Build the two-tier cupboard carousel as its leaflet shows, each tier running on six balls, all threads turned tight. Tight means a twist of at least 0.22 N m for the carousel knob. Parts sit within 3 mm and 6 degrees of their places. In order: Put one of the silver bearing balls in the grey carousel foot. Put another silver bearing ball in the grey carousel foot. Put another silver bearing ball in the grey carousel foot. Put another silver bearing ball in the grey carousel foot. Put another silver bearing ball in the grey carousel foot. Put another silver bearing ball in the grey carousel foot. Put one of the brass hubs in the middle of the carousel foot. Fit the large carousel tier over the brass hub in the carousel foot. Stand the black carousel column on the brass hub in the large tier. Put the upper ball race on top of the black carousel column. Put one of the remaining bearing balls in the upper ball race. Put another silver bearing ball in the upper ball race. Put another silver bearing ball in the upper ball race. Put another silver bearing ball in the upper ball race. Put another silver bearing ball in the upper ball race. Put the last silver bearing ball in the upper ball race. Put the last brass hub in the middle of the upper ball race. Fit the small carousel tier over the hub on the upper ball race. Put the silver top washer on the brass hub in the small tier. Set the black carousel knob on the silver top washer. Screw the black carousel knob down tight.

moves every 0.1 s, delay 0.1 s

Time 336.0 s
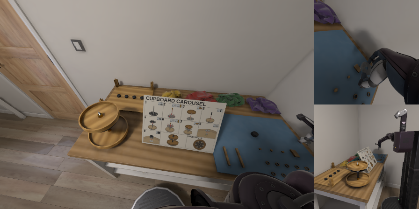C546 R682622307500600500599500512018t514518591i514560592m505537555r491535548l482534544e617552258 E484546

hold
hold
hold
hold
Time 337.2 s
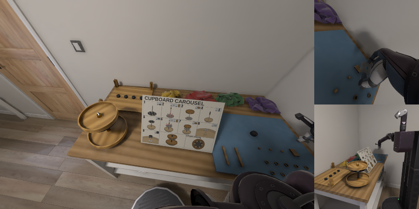C546 R679623310499600500599501516018t514518591i514560592m505537555r491535548l482534544e614552259 E484546

R460491533500485500500
R455490537500482500500
R453489538500481500500
R452490538500481500500
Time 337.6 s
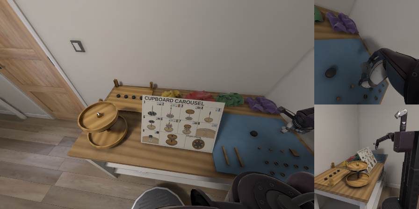C546 R664619323500600500593500536018t514518591i514560592m505537555r491535548l482534544e615550257 E484546

R451490537500481500500t501503500i501494498r500501500
R451490536500481500500
R451489535501481501500
R450489534501482501500
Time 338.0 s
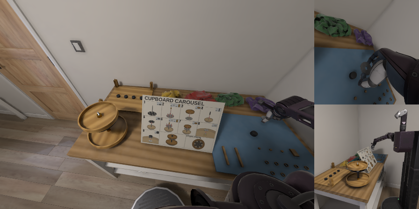C546 R645615337500600500580500559019t515517591i514559592m505537555r491536548l482534544e614549259 E484546

R449488532500482500500
R448489530500482500500
R447489528500482500500
R446488527500481501500
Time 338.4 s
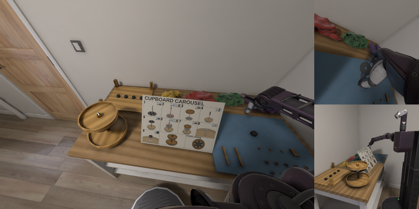C546 R625611350500600500563500578019t515517591i514559592m505537555r491536548l482534544e613551264 E484546

R446488525500482501500
R446488522500482500500
R444488521500482500500
R443487519500482500500
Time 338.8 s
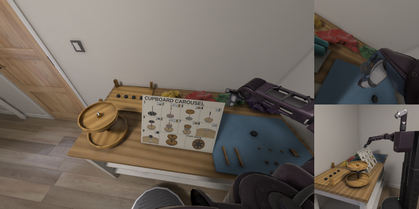C546 R603606360500600500542500591019t515517591i514559592m505537555r491536548l482534544e611553272 E484546

R443487517500483500500
R443487515500483500500
R442487514500482501500e488501525
R442487511500482501500e487499524
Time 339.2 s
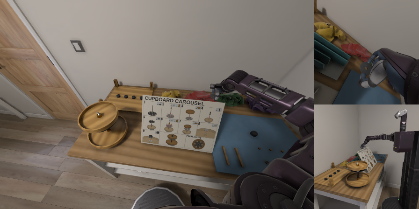C546 R578601367500600500515500599019t515517591i514559592m505537555r491536548l482534544e606555284 E484546

R441486509500483500500e485498525
R441487507501483500500
R440486506501482500500
R441486504500482500500
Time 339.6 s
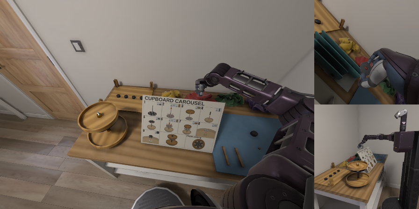C546 R557596370500600500494500600019t515517591i514559592m505537554r491536548l482534544e601554292 E484546

R441486502500483500500
R441486500500483501500t499504498i500495498
R441486499500482501500
R441486497500482501500e473494524
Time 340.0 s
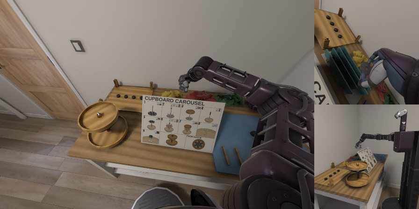C546 R534591371500600500470500595019t514517591i514559592m505537554r491536548l482534544e592554302 E484546

R440486495500482500500
R441487493500482500500
R441488491500483500500
R441489489501483501500
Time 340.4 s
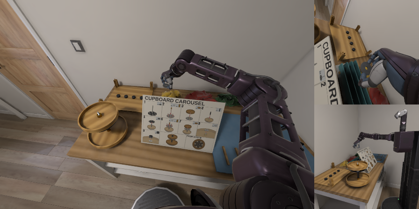C546 R510586369500600499447501585018t514518591i514559592m505537555r491536548l482534544e580552311 E484546

R441491488501484501500
R441493485500484500500e463494515
R441495484500486500500
R442497482500487500500
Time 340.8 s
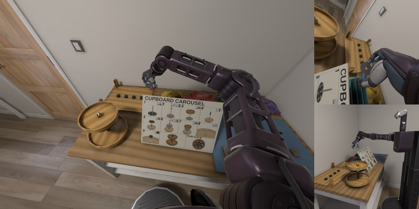C546 R487583365500600500430500571018t514518591i514559592m505537554r491536548l482534544e565551318 E484546

R442500480500488501500
R443503479501490501500
R444507478501492500500
R444510476500493500500e458501502
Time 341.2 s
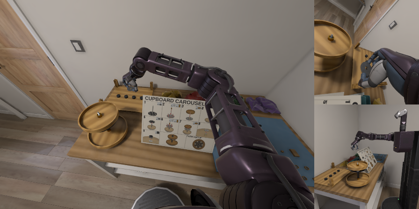C546 R464583357500600500419500559018t514518591i514559592m505537555r491536548l482534544e549551323 E484546

R445513475500494500500
R447515475
R450517475501498501500
R453519476
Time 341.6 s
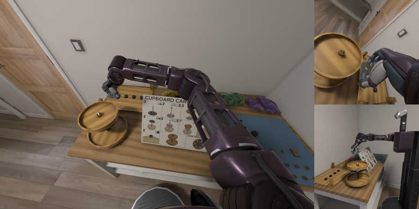C546 R443588348500600500416500554018t514518591i514559592m505537554r491536548l482534544e531551323 E484546

R459519478
R466518482500499500500
R473517485
R483515490
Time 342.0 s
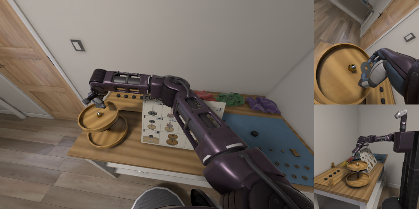C546 R428596340500600500415500552018t514518591i514559592m505537554r491536548l482534544e516555320 E484546

R490514493
R496508496
hold
hold
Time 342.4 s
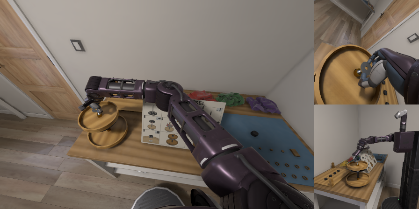C546 R424601338500600500415500552018t514518591i514559592m505537554r491536548l482534544e511558318 E484546

R500499499500501500500
hold
hold
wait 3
R501500498e501495501
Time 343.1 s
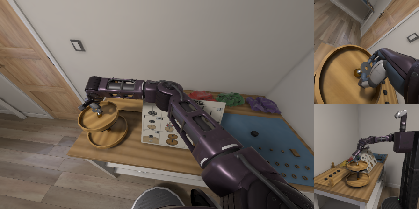C546 R424600338500600500415500553018t514518591i514559592m505537554r491536548l482534544e511559318 E484546

R502500497e503497501
hold
hold
hold
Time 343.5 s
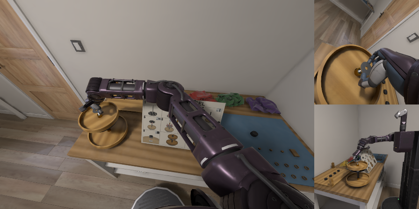C546 R424601338500600500415500553018t514518591i514559592m505537554r491536548l482534544e512558318 E484546

hold
R500504500
R500509501499500501500
R500509500
R500506499
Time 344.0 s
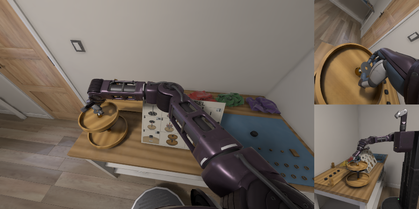C546 R424604338499600499415500553018t514518591i514559592m505537555r491536548l482534544e512560318 E484546

R500504499
R500505499
R500507499
R500509498
